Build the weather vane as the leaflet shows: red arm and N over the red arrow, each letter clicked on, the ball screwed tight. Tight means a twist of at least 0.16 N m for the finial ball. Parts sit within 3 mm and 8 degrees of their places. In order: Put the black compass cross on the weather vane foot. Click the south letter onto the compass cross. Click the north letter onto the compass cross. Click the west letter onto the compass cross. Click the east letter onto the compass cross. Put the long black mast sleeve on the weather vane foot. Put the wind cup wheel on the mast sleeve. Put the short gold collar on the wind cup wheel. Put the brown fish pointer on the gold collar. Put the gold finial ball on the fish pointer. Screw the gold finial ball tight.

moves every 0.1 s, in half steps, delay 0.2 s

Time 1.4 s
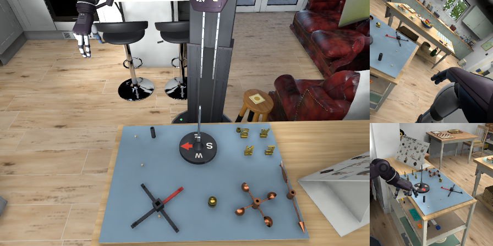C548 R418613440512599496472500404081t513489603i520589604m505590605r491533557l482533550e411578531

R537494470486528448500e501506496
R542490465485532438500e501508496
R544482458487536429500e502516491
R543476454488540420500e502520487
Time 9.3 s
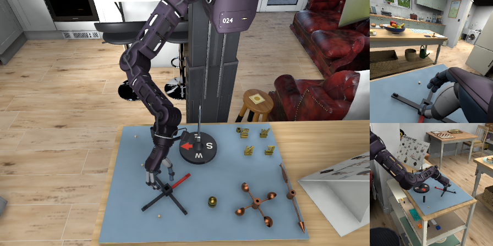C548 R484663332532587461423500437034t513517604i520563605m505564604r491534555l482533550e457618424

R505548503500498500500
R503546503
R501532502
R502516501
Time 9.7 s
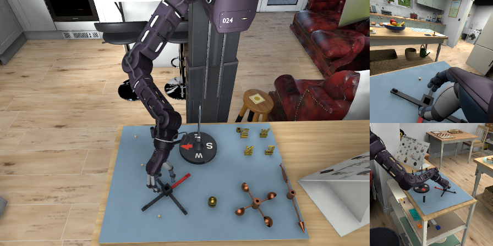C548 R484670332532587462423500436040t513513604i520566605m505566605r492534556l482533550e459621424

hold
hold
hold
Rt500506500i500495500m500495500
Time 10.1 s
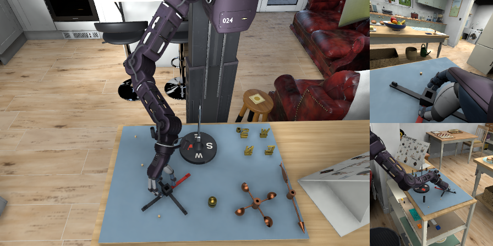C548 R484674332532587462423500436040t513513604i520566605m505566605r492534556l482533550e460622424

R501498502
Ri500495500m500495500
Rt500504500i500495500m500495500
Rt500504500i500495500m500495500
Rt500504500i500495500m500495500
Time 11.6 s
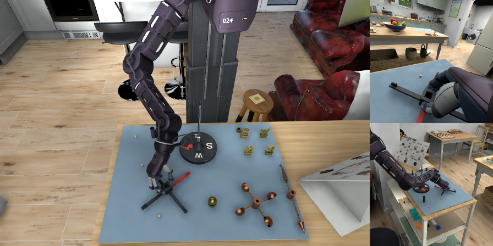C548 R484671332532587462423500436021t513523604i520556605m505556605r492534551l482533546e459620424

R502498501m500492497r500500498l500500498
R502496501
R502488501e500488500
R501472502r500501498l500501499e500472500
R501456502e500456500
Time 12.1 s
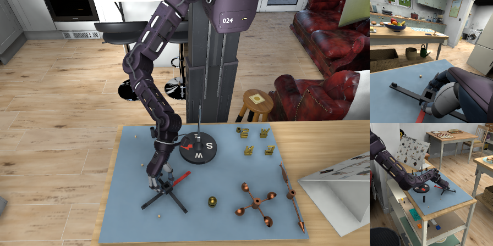C548 R484669332532587462423500436021t513522604i520556605m505556605r492534549l482533544e459620424

R503448503e498452501
R502444501e498452499
R502450501e498454499
R501464502e502458499
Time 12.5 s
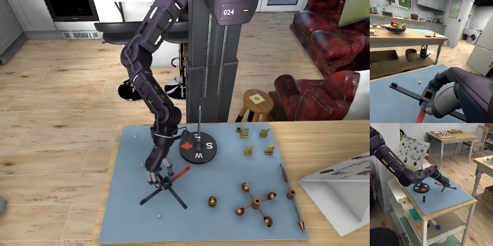C548 R484659332532587462423500436021t513522604i520556605m505556605r492535548l482534544e458611424

R501484502
hold
hold
hold
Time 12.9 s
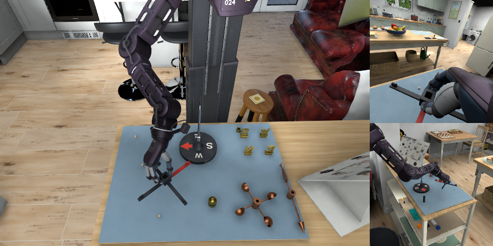C548 R484656332532587462423500436021t513522604i520556605m505556605r492535548l482534544e459605424

hold
R511478507500486500500
R521460515500470500500
R530444522500452500500
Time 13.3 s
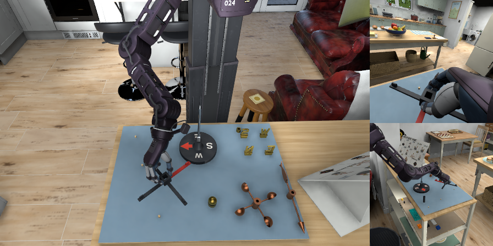C548 R485655332533587463425500434021t513522604i520556605m505556605r492535548l482534544e458605424

R535436525500438500500
R535434525500432500500
R534438521500430500500
R531442520502428499500
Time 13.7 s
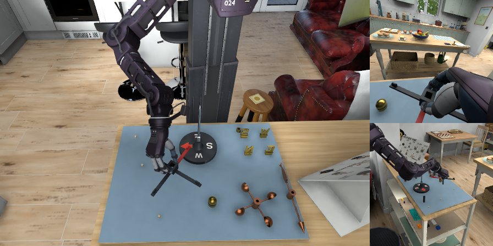C548 R492642338546587481462500408021t513522604i520556605m505556605r492535548l482534544e448594425

R530444518502428499500
R528446517499430498500
R528448517499430498500
R531448520499430498500
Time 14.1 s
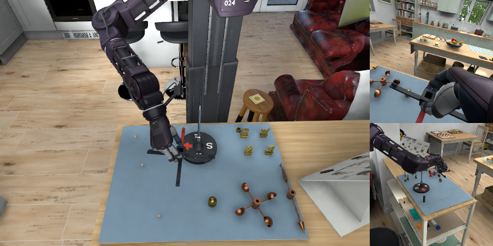C548 R497632342549587503504501400021t513522604i520556605m505556605r492535548l482534544e443582422

R534448521499430498500
R534450523499428498500
R533452528500426500500
R533456532500428500500
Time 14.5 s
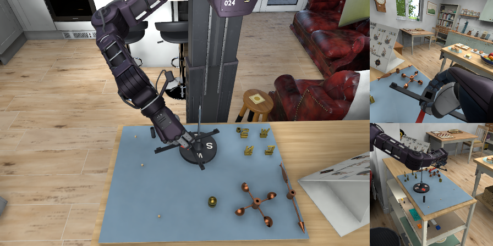C548 R503623346543587525551500414021t513522604i520556605m505556605r492535548l482534544e447581416

R534458536502428499500e538480451
R534462542502428499500e532462453
R532468551500428500500e525454459
R531478562500428500500e519440465
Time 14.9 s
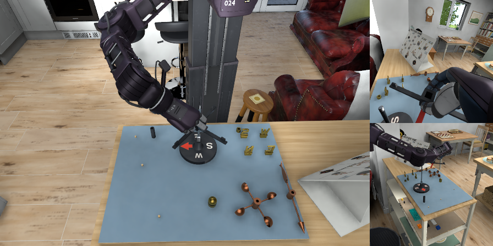C548 R508615354525587543586500449021t513522604i520556605m505556605r492535548l482534544e454578407

R526488567500432500500e514430471
R519492563500446500500e508434479
R514494552502460499500e507454488
R507496531502478499500e506476492
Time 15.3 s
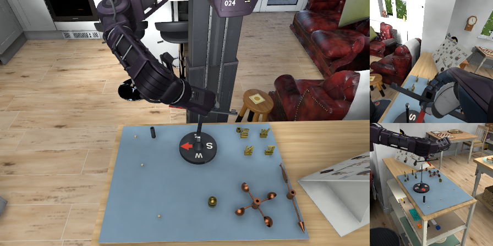C548 R513612366504587549600500492021t513522604i520556605m505556605r492535548l482534544e457565401

hold
hold
hold
R499508511502500501500
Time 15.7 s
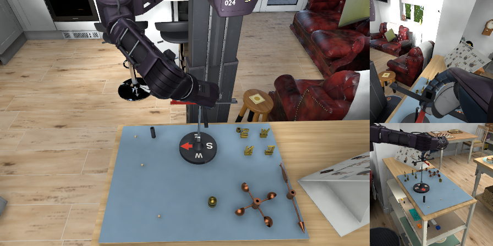C548 R513612369499587550600500502021t513522604i520556605m505556605r492535548l482534544e457562400

R493516519e490496507
R490520522502500499500e486496510
R491516519502500499500
R496512514502500499500
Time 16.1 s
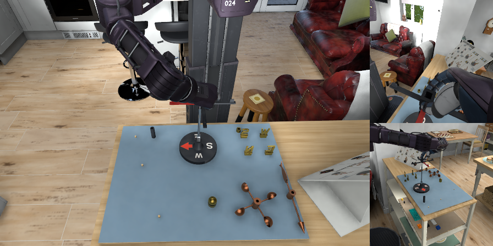C548 R512615372499586551600500502021t513522604i520556605m505556605r492535548l482534544e456562401

R500510506
R501508502
R502506501
R503506503
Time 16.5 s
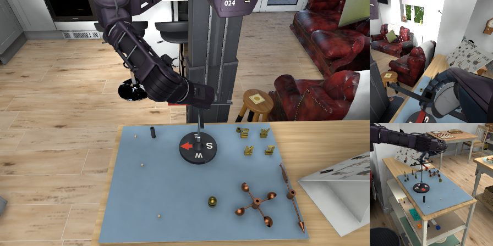C548 R511617373500585552600500502021t513522604i520556605m505556605r492535548l482534544e455563402

R503512503
R501530502
R501548502
R501568502
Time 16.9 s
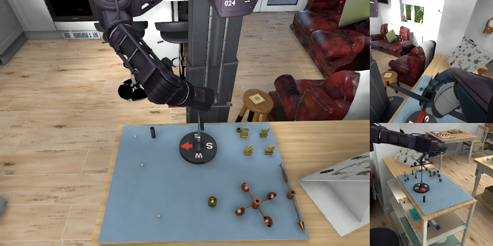C548 R511621373500585552600499502021t513522604i520556605m505556605r492535548l482534544e456565402

R502580501e519536494
R503588503e526540490
R501588504e529542491
R501584502
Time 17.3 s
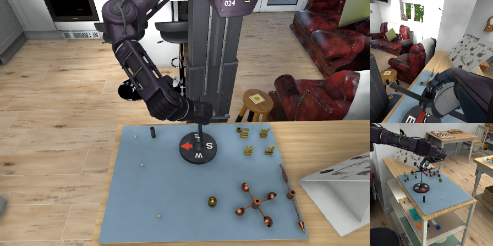C548 R511636373500585552600499502021t513522604i520556605m505556605r492535548l482534544e460572400

R501578502
R503560503
R503542503
R502530501
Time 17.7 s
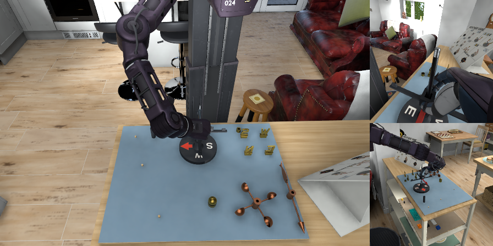C548 R511652374500585552600499502021t513522604i520556605m505556605r492535548l482534544e467581399

R501530502
R501528502
R501526504
R503516503
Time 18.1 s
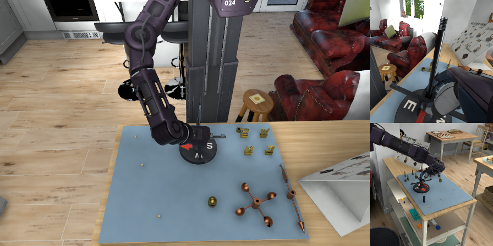C548 R511660373500585552600499502021t513522604i520556605m505556605r492535548l482534544e470586399

hold
R501498502
hold
Rt500517495i499491497m500493498r500501499l500501499
Rt500509498i499495499m500496499r500501500
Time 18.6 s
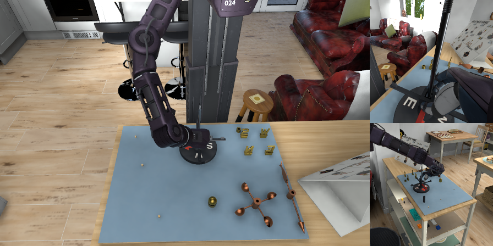C548 R511661374500585552600500502021t513522604i520556605m505556605r492535548l482534544e471587399

R502498501500498500500t501500500i500500501m500499500r500499500l500500501
Rt501498500i500502500m500502500r500499500l500499501
R502496501500500500500t500496500i500504500m500504500
R502488493500502500500t500491500i500511499m500511500r500500502l500500501
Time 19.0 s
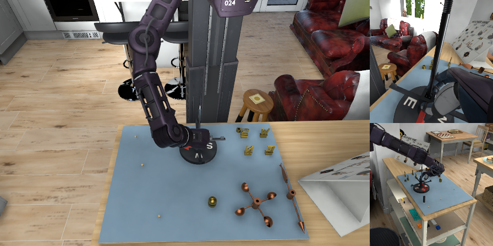C548 R511661374499585552600499503025t513520604i520558606m505558605r492534548l481534544e472587399

R502474479t500491500m500509500r500500503l501499503
R502460466i500506500
R502448460t500497500r500500505l500500502
R504442465498502501500l500500501
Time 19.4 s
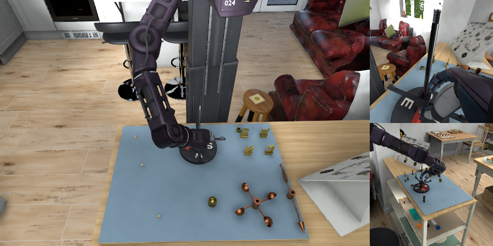C548 R511655368500585552600499502043t513512604i520567605m505567605r492534551l482533546e473586397

R507438483496508501500l500500501e472458496
R517428495494516502500r500500502l500500501e449446505
R535410498490524501500l500500501e438438515
R558402497485532500500l500500501e441436518
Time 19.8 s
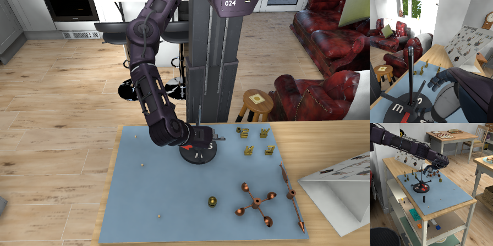C548 R513644364502587550600500496044t513511604i520567606m505567605r492534554l482533547e469577396

R580408495482540501500l501499502
R595432505479546506500
R607458522478552509500l500500501
R596482536480548508500l500500501e505434490
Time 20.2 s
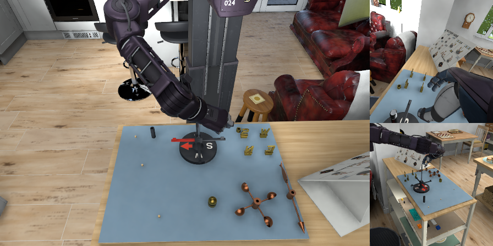C548 R528627363511592537595501470044t513511604i520567606m505567605r492534555l482533549e460565399

R574498536485538505500
R550508533489528503500
R539512534491524505500
R539512534492524507500e516514489
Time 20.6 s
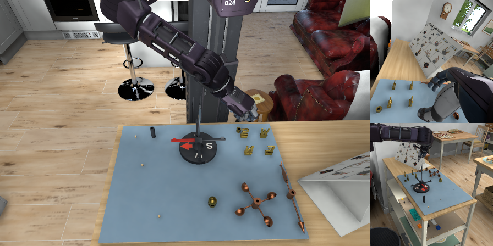C548 R543626368514596522583501445044t513511605i520567606m505567605r492534555l482533550e463553396

R551522543490532509500
R564534554486544515500
R577542562482554518500
R584544565482556518500
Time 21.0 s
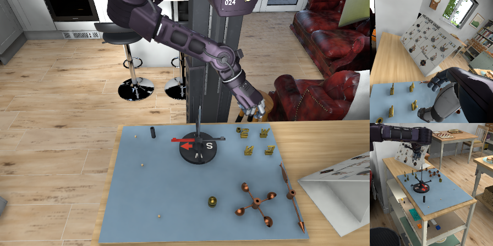C548 R553631377510599513569502428044t513511605i520567606m505567605r492534555l482533550e469562393

R580542566484550517500e641574474
R562532554489536514500e632526479
R538522537494522508500e607474480
R515512516497510505500e561468488
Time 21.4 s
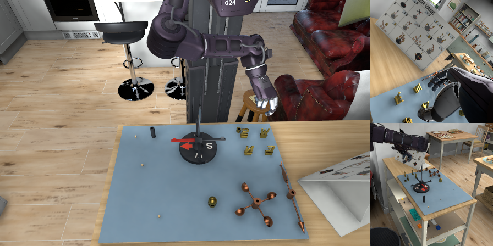C548 R568639389502600501541500409044t513511605i520567606m505567605r492534555l482533550e495576387

R503504503
hold
hold
hold
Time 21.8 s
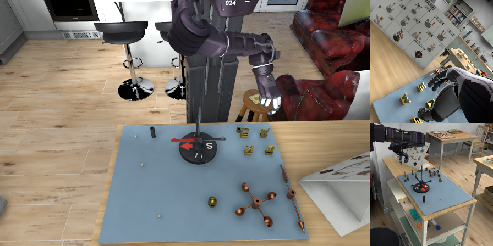C548 R569640390500600500537500407044t513511605i520567606m505567605r492534555l482533550e503572386

B500503493
B500509479
B500516462
B500522447
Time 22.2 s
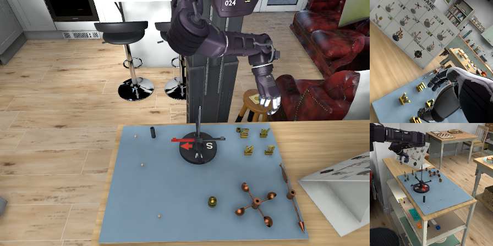C548 R567640390500600500534500406044t513511605i520567606m505567605r492534555l482533550e502572387

B501526436
B501529431
B501529432
R500500500 B501527436
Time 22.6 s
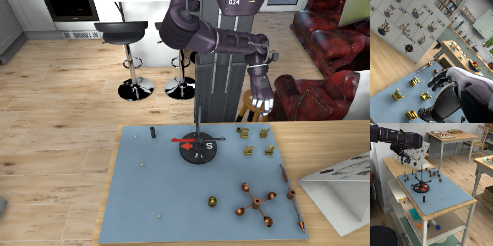C548 R561640388500600500516500401044t513511605i520567606m505567605r492534555l482533550e495572397

B501522446
B501516461
B500509477
hold
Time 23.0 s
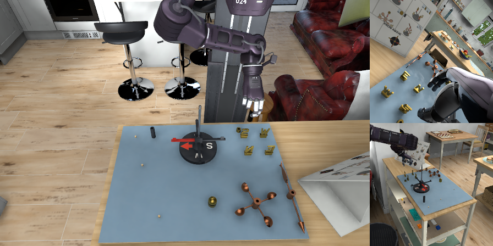C548 R556640387500600500503500400044t513511605i520567606m505567605r492534555l482533550e491572406

hold
hold
hold
hold
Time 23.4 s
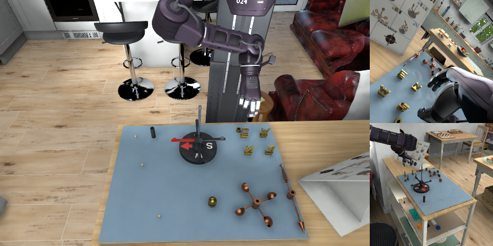C548 R554640387500600500501500400044t513511605i520567606m505567605r492534555l482533550e491572407

R506518500e511502497
R506540500e521506494
R506560500e522522497
R508570500e520540504
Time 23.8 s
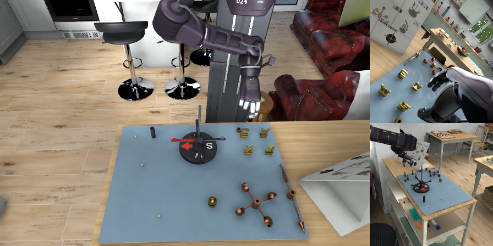C548 R555644387500600500501500400044t513511605i520567606m505567605r492534555l482533550e493572406

R509564502e517544507
R507546502e511534507
R502524501e505514503
hold
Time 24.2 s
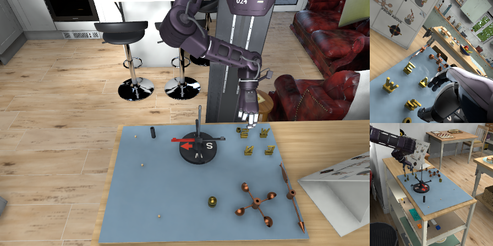C548 R556656387500600500501500400044t513511605i520567606m505567605r492534555l482533550e496580407

R502500501
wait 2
R502520501t500512500i500488500m500488500
R502540501
R501554502t500503500i500497500m500497500e500550521
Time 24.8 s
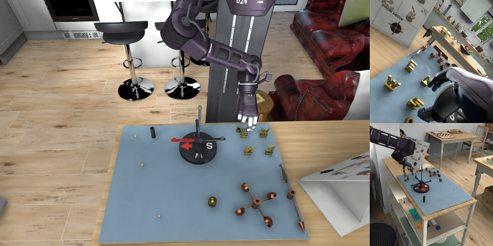C548 R556659387500600500501500400040t513513605i520565606m505565605r492534555l482533550e497581408

R501558502t500507499i500497499m500497499l500500499e499554525
R501550502t500503500i500498500m500498500l501500500e503544522
R502538501t500505499i500494499m500495499l500500499e501534518
R502520501t501510497i499492498m500493498r500500498l500500498
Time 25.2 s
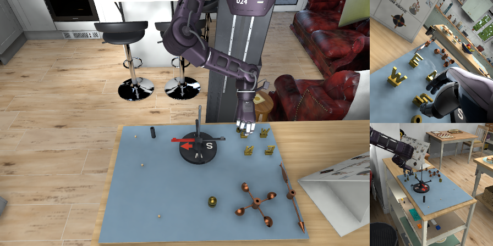C548 R556669387500600501501501400025t513521604i520558605m505558605r492534555l482533550e497591412

Rt500503499i500498499m500498499r499500500l500501500
Rt500507498i500498499m500497499r500500499l500500499
Rt499497501i500502501m500501501r500500501l500500501
Rt499495501i500503501m500503501r500500501l500500501
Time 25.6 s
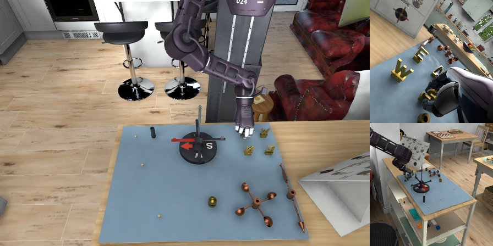C548 R556673387500600500501500400011t514528603i519552604m505552604r492534554l482533549e497594413

Rt499499502i500499501m500498501
Ri500497501
hold
Rt500505500i500495500m500496500
